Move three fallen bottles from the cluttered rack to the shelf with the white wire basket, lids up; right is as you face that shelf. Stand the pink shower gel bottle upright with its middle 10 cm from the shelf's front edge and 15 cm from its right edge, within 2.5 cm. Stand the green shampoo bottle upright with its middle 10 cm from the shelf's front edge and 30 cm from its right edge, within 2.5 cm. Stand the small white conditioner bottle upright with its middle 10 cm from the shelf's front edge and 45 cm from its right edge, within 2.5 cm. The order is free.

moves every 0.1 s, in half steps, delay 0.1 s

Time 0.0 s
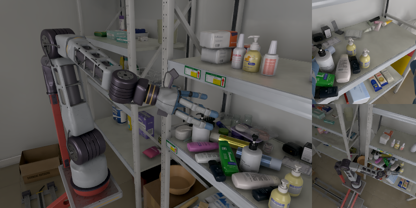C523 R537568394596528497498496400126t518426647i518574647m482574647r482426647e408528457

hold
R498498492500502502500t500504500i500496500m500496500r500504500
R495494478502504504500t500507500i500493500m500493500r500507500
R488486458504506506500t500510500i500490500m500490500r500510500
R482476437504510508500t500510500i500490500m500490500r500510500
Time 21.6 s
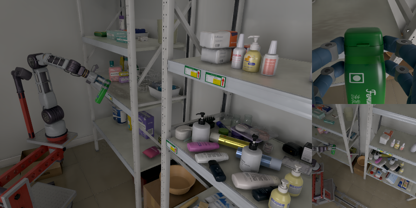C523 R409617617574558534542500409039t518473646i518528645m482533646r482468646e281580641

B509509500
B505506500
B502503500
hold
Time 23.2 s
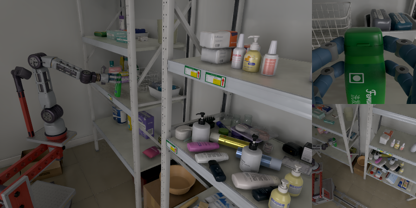C523 R427617661584513553553500415039t518473646i518528645m482533646r482468646e285579640

R533512573513498480500
R528520555508500486500
R521526535506500492500
R513526516
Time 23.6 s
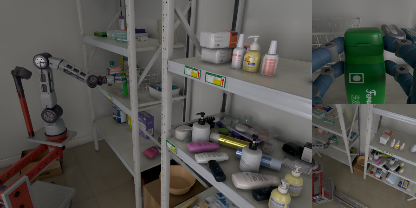C523 R433621673584500554554500416039t518473646i518528645m482533646r482468646e295579640

R506522506
hold
R500504500
hold
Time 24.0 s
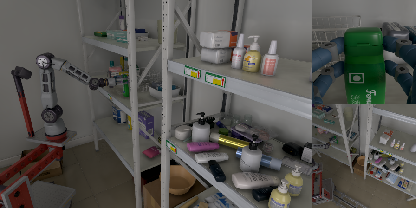C523 R433624674584500554554501416039t518473646i518528645m482533646r482468646e297579640

hold
hold
R502502502
R506506504500500498500
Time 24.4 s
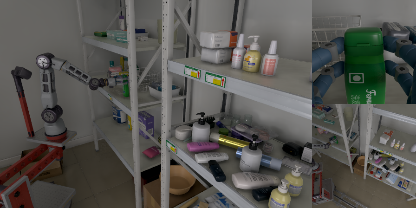C523 R434624674584500554554501416039t518473646i518528645m482533646r482468646e297579640

R506508504
R502506502
R498498500
hold
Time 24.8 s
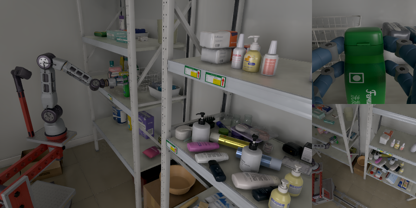C523 R434625674584499554554500416039t519473646i518528645m482533646r482468646e298579640

hold
R500500500
hold
hold
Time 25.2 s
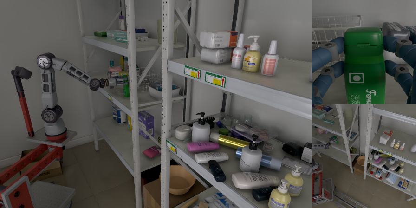C523 R434625674584499554554500416039t518473646i518528645m482533646r482468646e298579640

R500500502t500512496i500483495m500480495r500520495
Rt500501500i500498500m500498500r500502500
Rt500499500i500501500m500501500r500499500
hold
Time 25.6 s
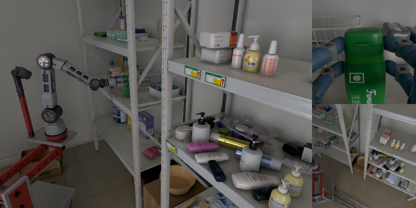C523 R434625675584499554554500416043t518471646i518530646m482535647r482467647e298579640

Rt500499500
Ri500500499m500500499r500499500
Rt500496500i500504500m500503500r500496500
Rt500492500i500508500m500506500r500494500
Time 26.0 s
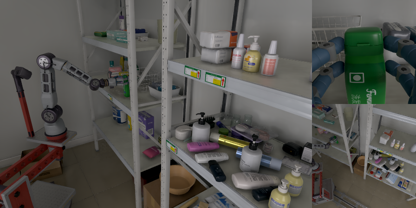C523 R434625675584499554554500416045t518470646i518531646m482536646r482466647e298579640

Rt500493500i500507501m500505500r500495500
Ri500504501m500502500r500499500
R494500496t500497500i500503500m500502500r500499500
R480498487t500495500i500505500m500504500r500496500
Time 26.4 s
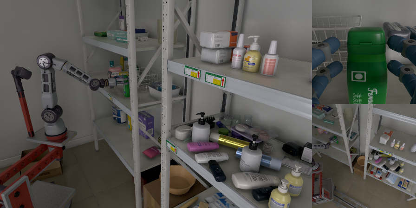C523 R434625675584499554554500416059t518463646i518538646m482541646r482461647e298579640

R469492469498500502500t500492500i500508500m500507500r500493500
R464484447494500510500m500505500
R463474427489500518500m500502500
R467468413487502524500
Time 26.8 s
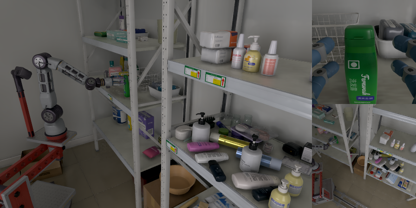C523 R426621664584507554554500416074t518455646i518545646m482546647r482455647e288579640

R471466405485506527500
R473466403483510529500
R471466403481510529500
R471466405481512529500
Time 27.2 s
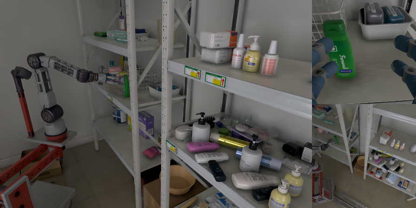C523 R421616646583527548550501413075t518454646i518545646m482546647r482455647e281579642

R473470413483512529500
R476478433487512524500
R486488457493508516500
R495494484
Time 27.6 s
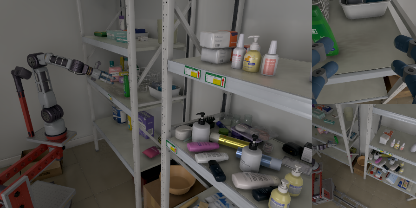C523 R415610628580548537542500409075t518454646i518546646m482546647r482455647e279579644

R500500496
hold
hold
B500499500
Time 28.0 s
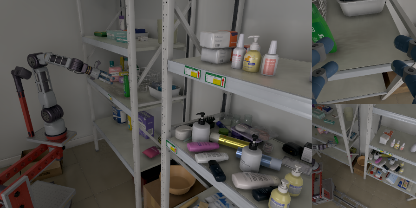C523 R415610627579548537542500409075t518454646i518546646m482546647r482455647e279579644

B497496500
B493493500
B489488500
B486484500
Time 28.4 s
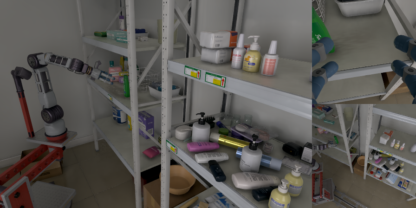C523 R417610624579548537542500409075t518454646i518546646m482546647r482455647e281579641

B482480500
B478476500
R500500500 B474472499
B471468499
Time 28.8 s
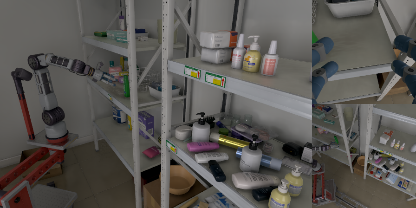C523 R424610612579548537542500409075t518454646i518546646m482546647r482455647e289579630

B469465500
B466462500
B463459500
B461456499
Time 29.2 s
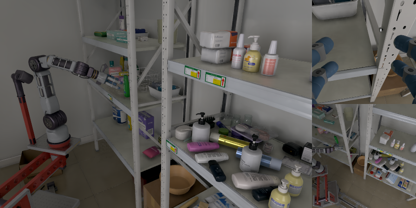C523 R436610594579548537542500409075t518454646i518546646m482546647r482455647e301579611

B458454499
B456452500
B455449500
B454448499
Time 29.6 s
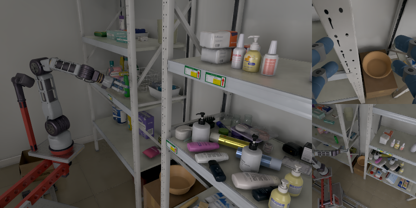C523 R451610570579548537542500409075t518454646i518546646m482546647r482455647e316579588

B452447499
B451445500
B450444500
B450445500
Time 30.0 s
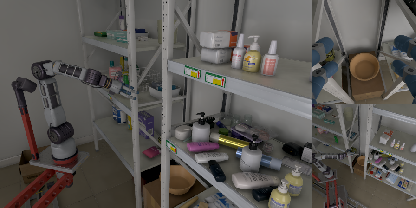C523 R467610547579548537542500409075t518454646i518546646m482546647r482455647e329579568

B451445499
B451445499
B451445499
B452446500
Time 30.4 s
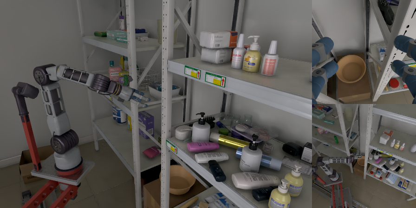C523 R484610519580548537542500409075t518454646i518546646m482546647r482455647e346579541

B453448500
B455449500
B457451499
B458453499
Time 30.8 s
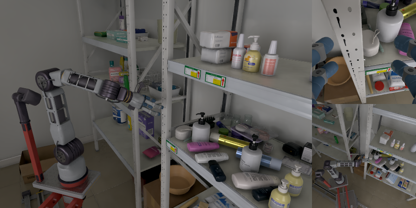C523 R502610491580548536541500409075t518454646i518546646m482546647r482455647e367579509

B460456500
B463458500
B466461500
B468465499
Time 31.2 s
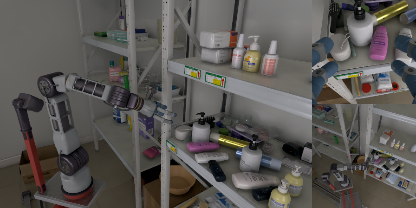C523 R516610470580548536541500409075t518454646i518546646m482546647r482455647e380579488

B472468500
B475471500
B478476500
B482480499
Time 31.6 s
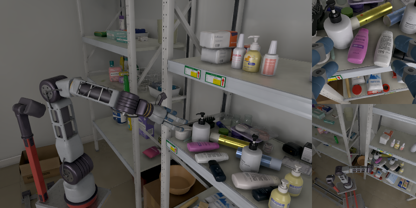C523 R525610456580548536541500409075t518454646i518546646m482546647r482455647e389579474

B486484500
B489487500
B492491500
hold
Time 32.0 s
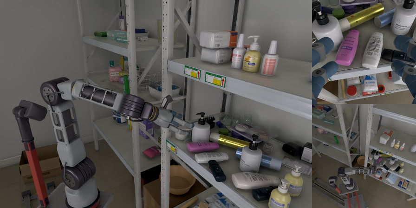C523 R529610449580548536541500409075t518454646i518546646m482546647r482455647e393579468

hold
hold
hold
hold
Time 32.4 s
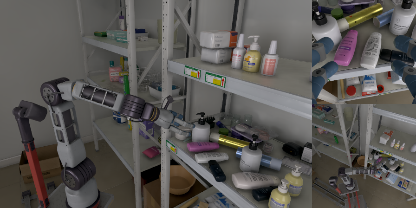C523 R529610449580548536541500409075t518454646i518546646m482546647r482455647e393579468

R510508502500500506500t500503500i500497500m500497500r500503500
R524520505500500512500i500496500m500496500r500504500
R542536507497500520500t500511500i500485499m500485499r500515499
R556546512497502526500t500501500i500499500m500498500r500501500
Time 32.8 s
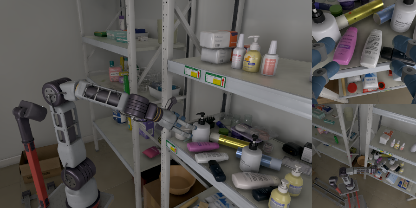C523 R532613450577553536541502409070t518457646i518543646m482543647r482458646e396579466

R566556514495504530500
R568560514495506532500
R570560514493506532500
R569560516491508532500i500501500
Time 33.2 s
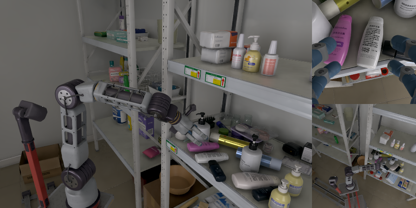C523 R546626453563571531537508407068t518458646i518542646m482541647r482458647e412579460

R569558516491510532500
R567556516491510530500
R563552516487510530500
R557546516485512527500
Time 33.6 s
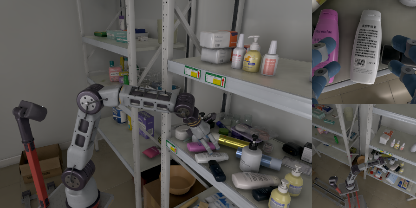C523 R562640456544587520527508404069t518458646i518542646m482542647r482458646e440586457

R550536514485512527500
R542524513483512525500
R534514511483510521500
R524504509485508517500
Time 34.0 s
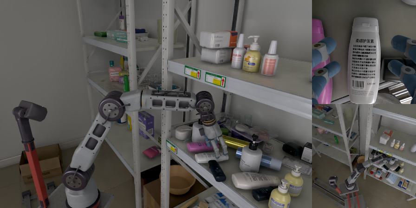C523 R570646459528596505518500402069t518458646i518542646m482542647r482458646e458594460

R514502504488506514500
R508500502492504508500
R504500502496502504500
hold
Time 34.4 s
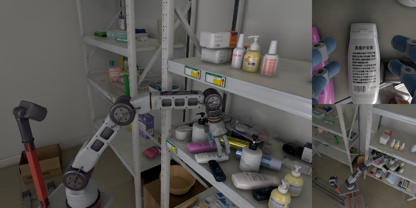C523 R572646459522598498515495401069t518458646i518542646m482542647r482458646e464598462

hold
hold
R504506498502500506500
R506514498506502512500
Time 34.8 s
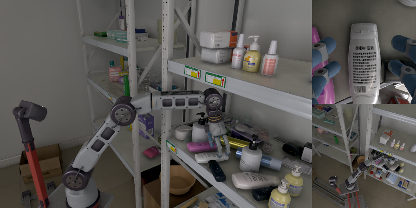C523 R572646459521598498515495401069t518458646i518542646m482542647r482458646e465599462

R508528498507502518500
R508532498505500518500
R508536500503500514500
R504528500504502508500
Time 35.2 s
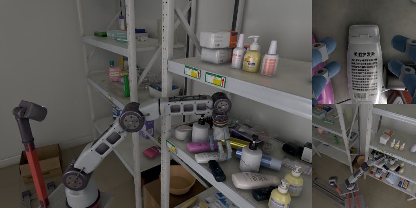C523 R574652459509600502514501401069t518458646i518542646m482542647r482458646e474606461

R500520500
R500514500500500502500
hold
hold
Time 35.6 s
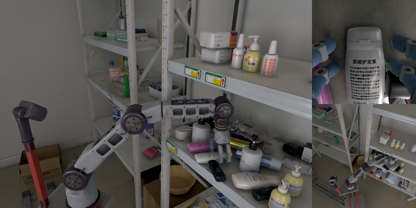C523 R574656459506600503514502401069t518458646i518542646m482542647r482458646e477609460

hold
Rt500504500i500496500m500496500r500504500
Rt500507500i500493500m500493500r500507500
Rt500510500i500490500m500490500r500510500
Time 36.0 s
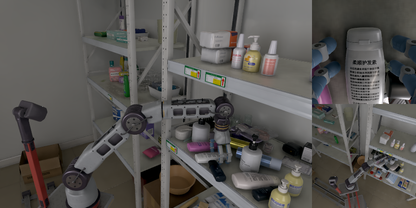C523 R574656459506600503514502401065t518459646i518541646m482540647r482459647e477609460

Rt500511500i500489500m500489500r500511500
Rt500511500i500488500m500488500r500512500
Rt500502500i500496499m500496499r500504499
Rt500505498i500489497m500487496r500513496
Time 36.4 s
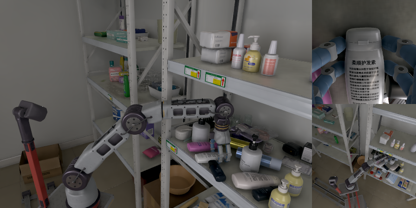C523 R574656459506600503514502401041t518472646i518529647m482532647r482468647e477609460

Rt500513496i500479493m500475492r500525492
Rt500518494i500474491m500469489r500531489
hold
Ri500477492
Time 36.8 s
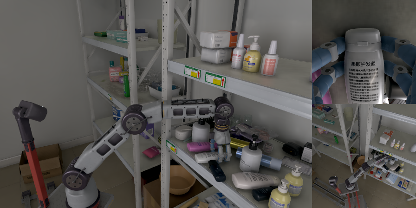C523 R574656459506600503514502401037t518473645i518526645m482530646r482469646e477609460

hold
hold
R500488500
R498478500
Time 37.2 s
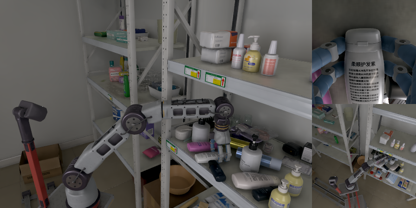C523 R574655459506600503514502401037t518473645i518526645m482530646r482470646e477609460

R496474500504494498500
R494474502508488498500
R488476504510482496500
R482482507514478493500
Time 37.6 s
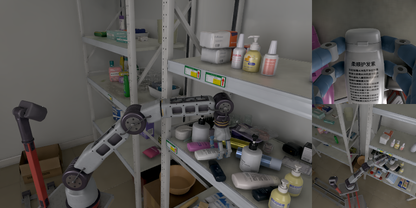C523 R573650460507599508522507403037t518473645i518526645m482530646r482470646e475607459

R474482505518476489500
R470484501521476485500
R462482493523480481500t500520493i500472489m500467488r500533488
R452480486523484477500
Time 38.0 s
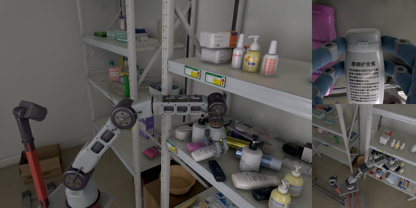C523 R566647460516596525539517410037t518473645i518526645m482530646r482470646e463598456

R437472478519492473500
R425462471515496469500
R419452467511500466500
R417448467509504466500
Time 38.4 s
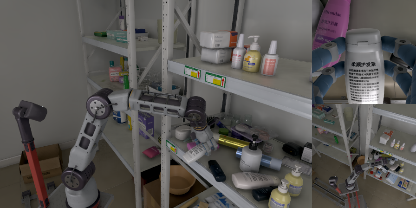C523 R554640456533587537547519414037t518473645i518526645m482530646r482470646e444588454

R415444469505506466500
R415446469503506466500
R417446471503506468500
R421448471501508468500
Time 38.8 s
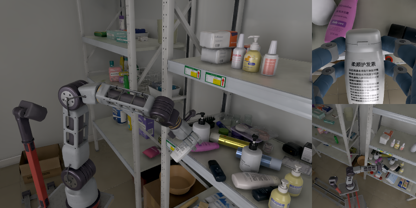C523 R537628449556574538547510412037t518473645i518526645m482530646r482470646e416580458

R431454476501510472500
R443462480501510476500
R458474487499506482500
R472482491498504490500
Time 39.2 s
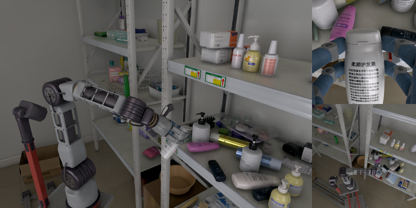C523 R523619444572560535542502409037t518473645i518526645m482530646r482470646e396579467

R488490496500502496500
hold
R500500500
hold
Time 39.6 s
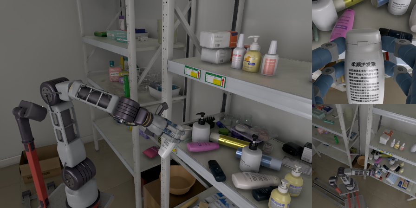C523 R521617443575557534541500409037t518473645i518526645m482530646r482470646e392579470

hold
B501501500
B503503500
B506507500
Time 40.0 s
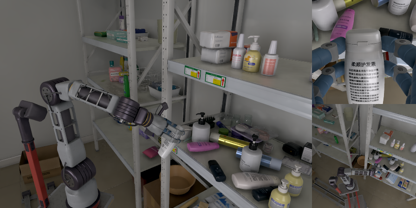C523 R520617444574558534541500409037t518473645i518526645m482530646r482470646e391579470

B509511500
B513515500
B517518500
B520522501
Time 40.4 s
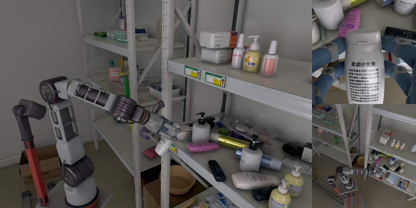C523 R516617451574558534541500409037t518473645i518526645m482530646r482470646e387579477

B522526501
B525529500
B528531500
B531534500
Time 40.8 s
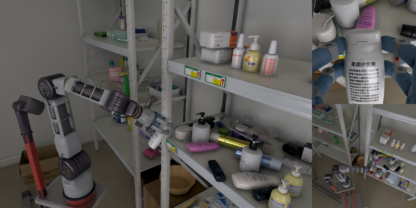C523 R507617464574558534541500409037t518473645i518526645m482530646r482470646e378579490

B534538501
B536541501
B539544501
B541546500
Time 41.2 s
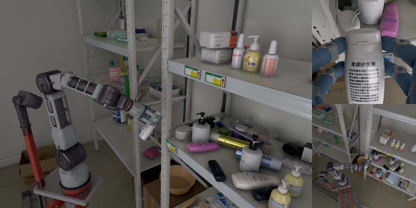C523 R496617482574558534542500409037t518473645i518526645m482530646r482470646e369579505

B543548500
B544549501
B545551501
B547553501
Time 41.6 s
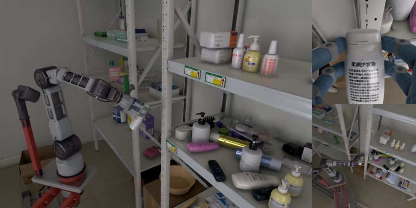C523 R479617509574558534542500409037t518473645i518526645m482530646r482470646e350579534

B549554501
B549555501
B549555500
B550556500
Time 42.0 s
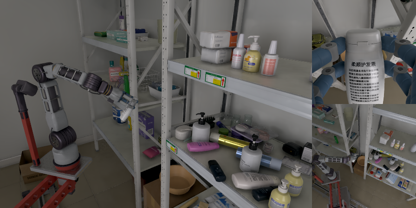C523 R462617536574558534542500409037t518473645i518526645m482530646r482470646e333579561

B551556501
B551556501
B550556501
B549555501
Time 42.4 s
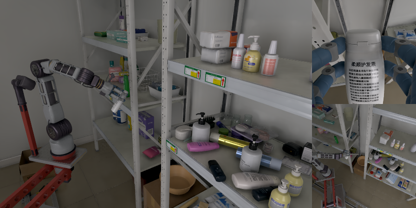C523 R444617564574558534542500409037t518473645i518526645m482530646r482470646e315579588

B549554501
B548553500
B547552500
B545550501
